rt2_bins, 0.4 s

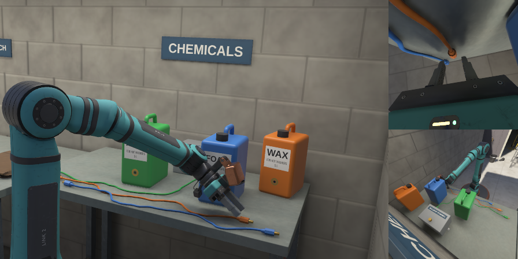R 624 -207 42, 22 -75 -62, 96 28 0, 40. Camera -329 -780 520, 76 62 -20, 64 -77 6

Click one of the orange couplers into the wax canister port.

0 130 122 115 128 128 128 163
